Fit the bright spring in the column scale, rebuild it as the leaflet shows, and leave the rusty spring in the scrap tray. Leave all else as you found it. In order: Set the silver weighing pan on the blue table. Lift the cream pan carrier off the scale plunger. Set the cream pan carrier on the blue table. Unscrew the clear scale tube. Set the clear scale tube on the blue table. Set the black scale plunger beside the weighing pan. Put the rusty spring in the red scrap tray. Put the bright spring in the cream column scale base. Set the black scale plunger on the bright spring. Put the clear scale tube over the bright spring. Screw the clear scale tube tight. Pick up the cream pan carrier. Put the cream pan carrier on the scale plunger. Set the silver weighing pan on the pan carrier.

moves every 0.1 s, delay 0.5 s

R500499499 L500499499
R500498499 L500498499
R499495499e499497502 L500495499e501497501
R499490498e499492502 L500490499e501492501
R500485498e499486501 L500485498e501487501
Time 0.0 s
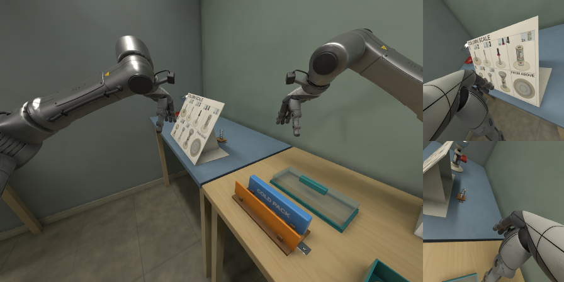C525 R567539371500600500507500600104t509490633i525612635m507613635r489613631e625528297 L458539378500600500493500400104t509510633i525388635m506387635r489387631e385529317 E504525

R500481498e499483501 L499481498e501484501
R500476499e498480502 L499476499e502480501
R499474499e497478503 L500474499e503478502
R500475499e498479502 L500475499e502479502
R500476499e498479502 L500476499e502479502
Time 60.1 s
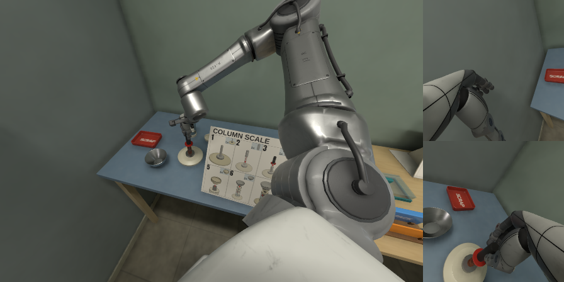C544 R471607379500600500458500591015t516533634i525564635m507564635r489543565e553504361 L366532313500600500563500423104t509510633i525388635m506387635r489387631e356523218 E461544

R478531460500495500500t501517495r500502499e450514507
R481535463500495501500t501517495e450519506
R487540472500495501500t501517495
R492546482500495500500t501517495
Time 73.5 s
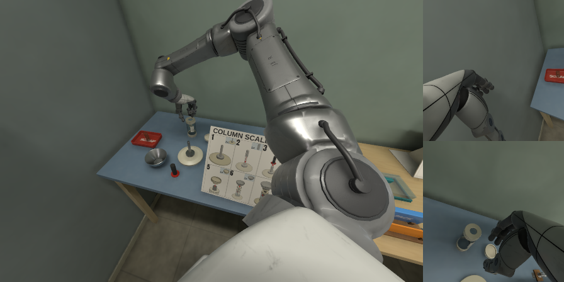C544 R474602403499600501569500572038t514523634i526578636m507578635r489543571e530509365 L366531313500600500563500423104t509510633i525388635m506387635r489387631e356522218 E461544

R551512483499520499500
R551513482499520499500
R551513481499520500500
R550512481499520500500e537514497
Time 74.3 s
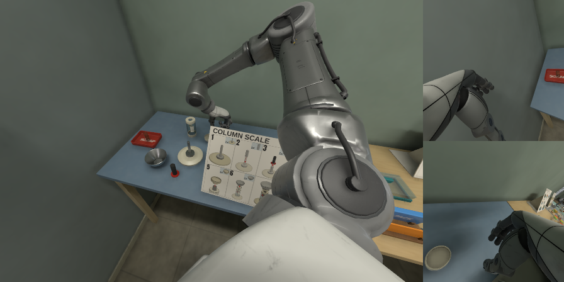C544 R515612391499600500597501525038t514523634i526578636m507578635r489543571e557512364 L366532313500600500563500423104t509510633i525388635m506387635r489387631e356522218 E461544

R548511478499519500500e538512486
R547511478500519500500
R546511478500519500500
R543510479500518500500
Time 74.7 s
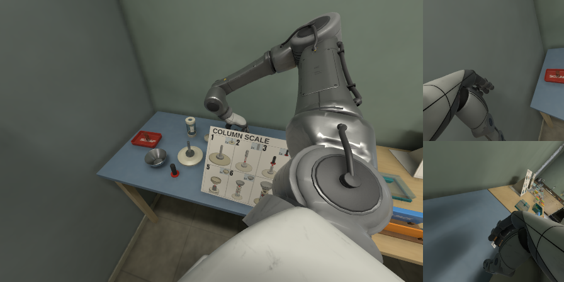C544 R534617383500600500600500496038t514523634i526578636m507578635r489543571e573517361 L366532313500600500563500423104t509510633i525388635m506387635r489387631e356523218 E461544

R535508483499515500500
R525506487499511499500
R513502493
hold
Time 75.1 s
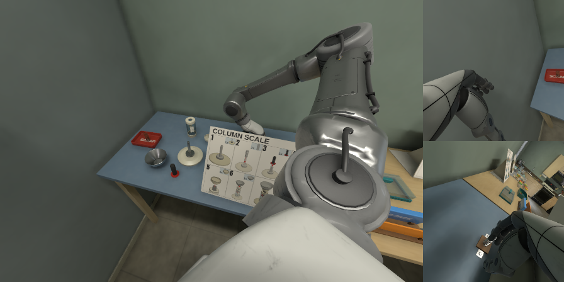C544 R554623374499600501595501469038t514523634i526578636m507578635r489543571e589521353 L366532313500600500563500422104t509510633i525388635m506387635r489387631e355523218 E461544

R500499499500500500500
hold
R500500498
R500508499
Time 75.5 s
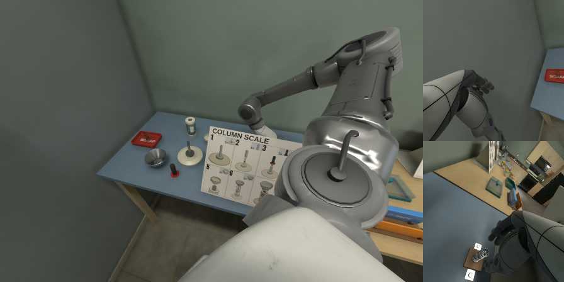C544 R565626369500600500589500454038t514523634i526578636m507578635r489543571e596522348 L366532313500600500563500423104t509510633i525388635m506387635r489387631e355523218 E461544

R499517499t500503500i500497500m500498500
R499521500501500500500t501506500i500494500m500495500
R499519500t501506500i500494500m500495500
R500511499t501505500i500494500m500495500
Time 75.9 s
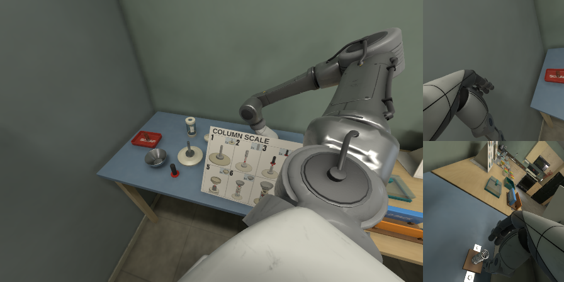C544 R565626369500600500589500454038t514523634i526578636m507578635r489543571e597522348 L366532313500600500563500423104t509510633i525388635m506387635r489387631e355523218 E461544

Rt501505500i500494500m500495500
Rt501504500i500494500m500495500
Rt501505500i500493500m500495500
Rt501505500i500493500m500495500
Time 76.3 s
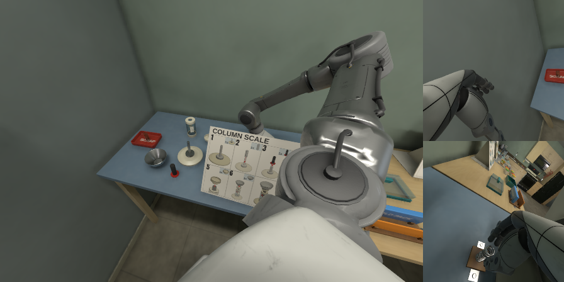C544 R565634370500600500589500454028t515529634i526572636m507573635r489543571e593524352 L366532313500600500563500423104t509510633i525388635m506387635r489387631e356523218 E461544

Rt500500499i500498499m500495500
Rt500500499m500494500
Rt501509498i499494498m500498499
Rt502515497i498492499m500498498r500500497
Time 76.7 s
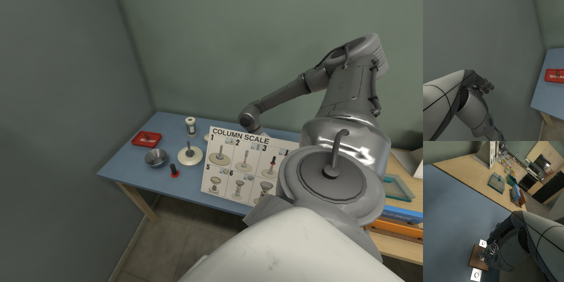C544 R565635370500600500589500454017t516533635i526566636m507567635r489543571e592525352 L366532313500600500563500423104t509510633i525388635m506387635r489387631e355523218 E461544

Rt502515497
Rt501513497i498492498m500496498r500500497
Rt501512497r500500497
Rt501512497r500500497
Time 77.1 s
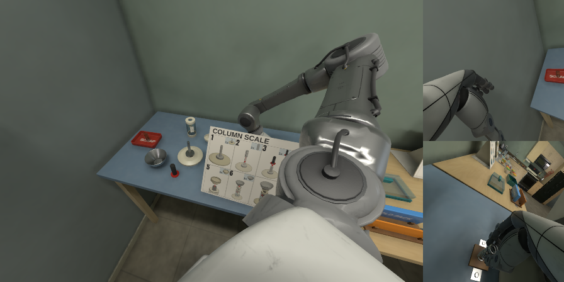C544 R565635370500600500589500454015t515532634i526563635m507563636r489543571e593525352 L366532313500600500563500423104t509510633i525388635m506387635r489387631e355523218 E461544

Rt501513497i498491497m499495498r500500497
R499500499t501513496r500501497
R498500499t501513496r500501497
Rt501514496
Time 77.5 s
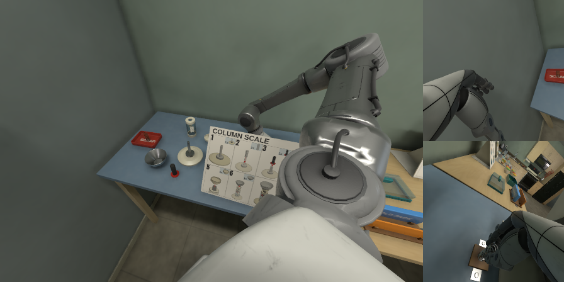C544 R565635370500600500589500454014t516534635i526564637m507565636r489544567e593525352 L366532313500600500563500423104t509510633i525388635m506387635r489387631e355523218 E461544

Rt501515495i498491496m500495497r500501498
Rt501516495
Rt501516495i498490497r500501499
R500493498t501516495m500494498r500501499
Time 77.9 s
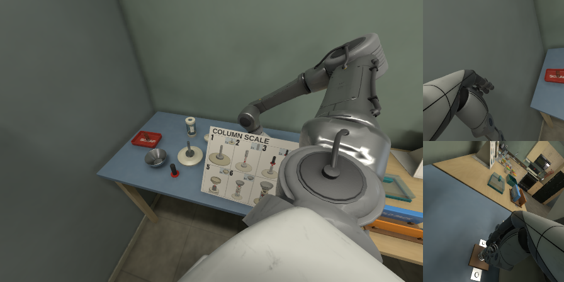C544 R564635370500600500589500454013t516534635i526563637m506564635r489544563e592525352 L366532313500600500563500423104t509510633i525388635m506387635r489387631e355523218 E461544

R500483498t501516495
R498471500500497500500t501516495
R495463502500490500500t501516495
R491463506500484500500t501516495
R485468511500482500500t501516495
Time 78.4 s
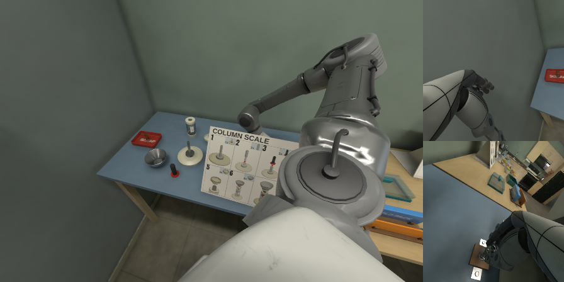C544 R564634370500600500589500454013t516535635i526563636m507564635r489546561e593524352 L366532313500600500563500423104t509510633i525388635m506387635r489387631e356523218 E461544

R478476517500481499500t501516495
R473483521500481499500t501516495
R471488522500481499500t501516495
R470490521501481500500t501516495
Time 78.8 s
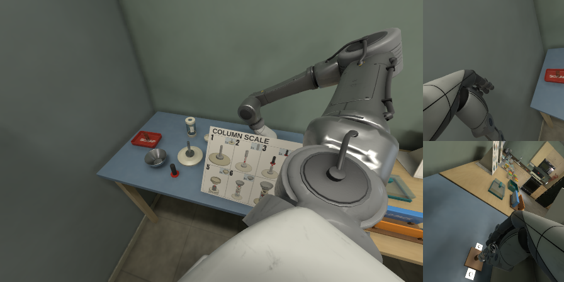C544 R562621371499600500594501465013t516535635i526563637m507564635r489546560e597521347 L366532313500600500563500423104t509510633i525388635m506387635r489387631e355523218 E461544

R469490519501481500500t501516495e476494514
R469490518501481500500t501516495e473494514
R468490517501482500500t501516495e474494513
R467491515501482500500t501516495
